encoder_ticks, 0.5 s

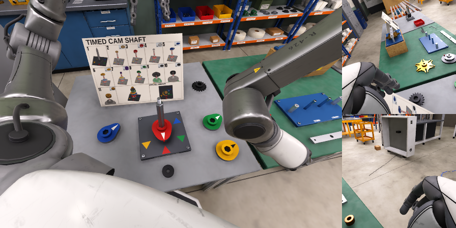R joints 127 31 -122 132 -75 84 51, 387 -196 154, 51 -24 -82, -43 -90 0, 34, tips 14 16 125, 17 86 127, 6 47 80, -11 43 71. L joints 61 67 -14 102 106 -95 11, 597 301 345, -17 -17 -97, -70 71 0, 104, tips 9 10 133, 25 -112 135, 6 -113 135, -11 -113 131. Torso joints 631. Base. Head 22 53. Camera 124 30 520, 55 23 -80, 38 -93 0
3497,2402,661,3548,1192,3005,2632,34,14,16,125,17,86,127,6,47,80,-11,43,71,2741,2810,1892,3212,3249,971,2170,104,9,10,133,25,-112,135,6,-113,135,-11,-113,131,631,0,0,2048,2302,2652

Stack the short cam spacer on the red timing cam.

3497,2402,661,3548,1192,3005,2632,34,14,16,124,17,86,127,7,47,80,-11,43,72,2741,2810,1892,3212,3249,971,2170,73,9,10,133,17,-112,135,6,-46,82,-11,-42,79,631,0,0,2048,2301,2652
